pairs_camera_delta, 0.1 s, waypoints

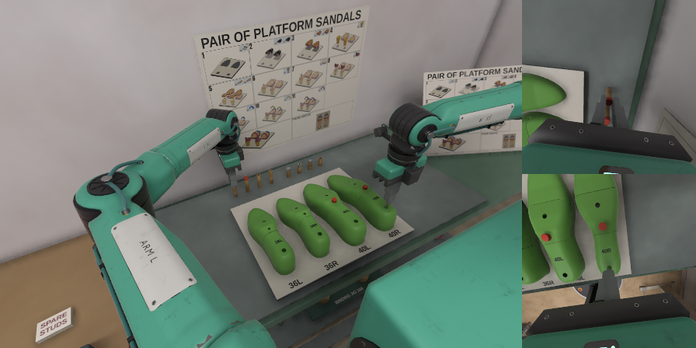R 331 58 670, 8 77 63, 91 -32 28, 0. L -91 21 841, 8 78 63, -36 -56 74, 12. Base. Camera 614, -8 -78 -62

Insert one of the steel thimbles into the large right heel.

R: position x=+2 y=+18 z=+14 rotation rx=-0.3 ry=+0.1 rz=+0.0 | L: position x=+0 y=+0 z=+1 rotation rx=+0.0 ry=-0.1 rz=-0.1 grip=-12 | base forward=+0 left=+0 turn_left=+0.0
